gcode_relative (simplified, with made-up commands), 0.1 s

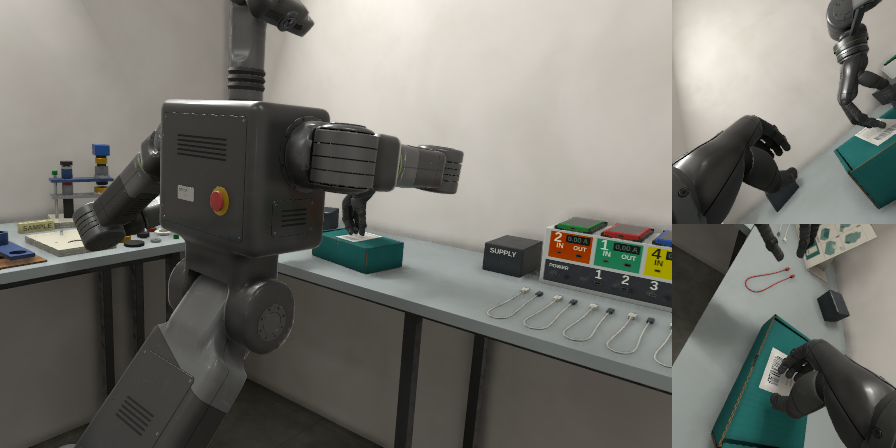R 511 145 98, 6 -18 -98, 30 94 -15, 31, tips 15 24 125, 21 69 126, 4 70 125, -12 70 122, -28 72 109. L 438 348 164, 81 -9 -59, -57 16 -81, 26, tips 15 -26 125, 21 -67 125, 4 -68 125, -13 -68 121, -28 -69 109. Base. Camera -603 -760 395, 74 65 -19, 67 -74 5

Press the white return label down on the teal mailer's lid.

T1 G91 G1 X-0.4 Y0.3 Z-3.8
T2 G91 G1 X0.0 Y0.0 Z0.0 A0.0 B0.0 C0.0 S26.6
